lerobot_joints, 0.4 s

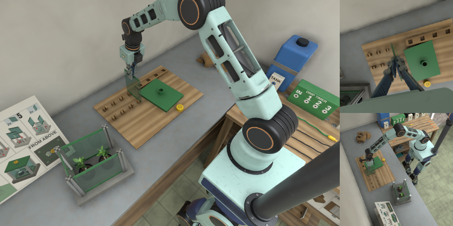R joints 3 50 0 77 1 44 -3, 674 -34 182, 17 0 -99, -1 -100 0, 3. Torso joints 438. Base. Camera 35 426 869, 39 -48 -78, -73 -69 6
{"j1.pos": 3.4, "j2.pos": 49.6, "j3.pos": 0.1, "j4.pos": 77.1, "j5.pos": 0.7, "j6.pos": 43.7, "j7.pos": -3.2, "grip.pos": 2, "t1.pos": 438.2, "forward.pos": 0.0, "left.pos": 0.0, "turn_left.pos": 0.0}

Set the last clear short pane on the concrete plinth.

{"j1.pos": -0.3, "j2.pos": 41.2, "j3.pos": -0.6, "j4.pos": 83.5, "j5.pos": 0.5, "j6.pos": 45.6, "j7.pos": 1.1, "grip.pos": 0, "t1.pos": 438.2, "forward.pos": -0.1, "left.pos": 0.2, "turn_left.pos": 0.0}
